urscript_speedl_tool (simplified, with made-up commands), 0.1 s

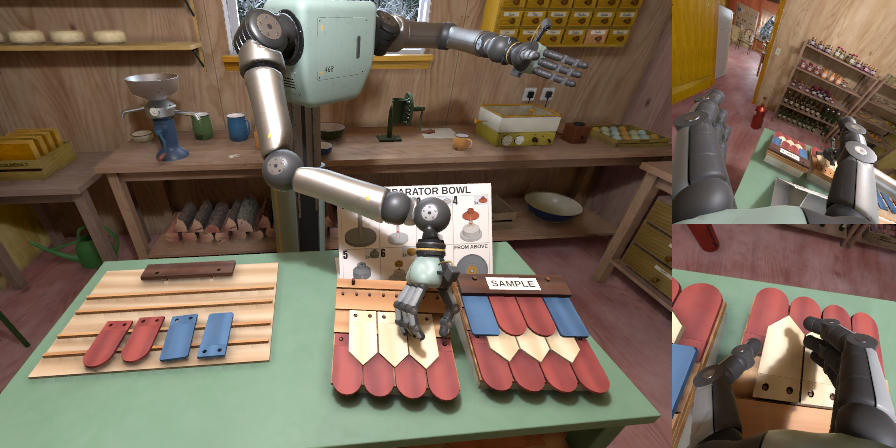R 189 543 458, -6 78 -62, -96 -22 -19, 49, tips 0 -36 145, 23 30 146, 0 30 146, -23 40 147. L 551 112 920, 20 7 -98, -93 -30 -21, 126, tips 0 76 145, 23 -74 147, 0 -74 147, -23 -74 147. Base. Camera 654, 0 54 84, 100 0 0

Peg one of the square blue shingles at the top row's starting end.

right: speedl(in_tool([0.002, 0.173, -0.042, 0.08, -0.18, 0.01]), a=5)
right: rq_move(132)
right: set_thumb([0.000, 0.000, 0.000])
right: set_index([0.000, 0.000, 0.000])
right: set_middle([0.000, 0.000, 0.000])
right: set_ring([0.000, 0.000, 0.000])
left: speedl(in_tool([-0.001, -0.006, 0.001, 0.00, 0.00, 0.00]), a=5)
left: rq_move(0)
left: set_thumb([0.000, 0.000, 0.000])
left: set_index([0.000, 0.000, 0.000])
left: set_middle([0.000, 0.000, 0.000])
left: set_ring([0.000, 0.000, 0.000])
set_base([0.000, 0.000, 0.00])
